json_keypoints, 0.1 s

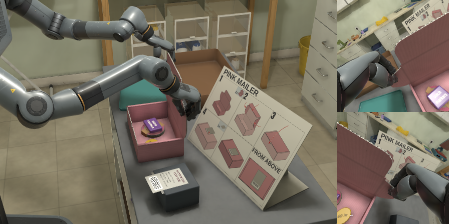R 714 -46 204, -5 15 -99, 97 25 -1, 0, tips 17 37 123, 24 51 125, 6 51 124, -13 51 121. L 634 236 206, 5 -17 -98, -96 -27 0, 0, tips 17 -38 123, 24 -53 125, 6 -52 124, -13 -50 121. Base. Camera 719 -1290 1044, -4 83 -56, 100 4 -1
{"right": {"points": [719.2, -64.3, 322.2, 703.9, -48.3, 203.8, 723.3, -43.4, 203.7], "thumb": [17.0, 37.1, 123.0], "index": [23.8, 51.2, 125.0], "middle": [5.6, 51.4, 124.1], "ring": [-12.9, 51.1, 120.8]}, "left": {"points": [628.3, 256.8, 324.3, 624.8, 233.4, 206.2, 644.0, 238.8, 206.3], "thumb": [17.0, -38.2, 123.1], "index": [24.0, -52.7, 124.7], "middle": [5.6, -52.0, 124.3], "ring": [-12.9, -50.5, 121.1]}, "base": [0.0, 0.0, 0.000]}

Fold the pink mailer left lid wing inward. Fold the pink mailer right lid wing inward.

{"right": {"points": [711.2, -65.1, 321.9, 694.8, -48.5, 203.7, 714.9, -45.7, 203.1], "thumb": [19.1, 56.1, 115.4], "index": [22.9, 38.9, 119.8], "middle": [5.6, 46.0, 122.1], "ring": [-13.0, 48.2, 119.5]}, "left": {"points": [620.7, 253.4, 324.8, 616.6, 229.5, 206.8, 635.1, 237.0, 206.3], "thumb": [19.0, -57.7, 115.1], "index": [23.0, -40.6, 119.6], "middle": [5.6, -46.7, 121.6], "ring": [-12.9, -47.0, 119.5]}, "base": [0.1, 0.0, 0.000]}
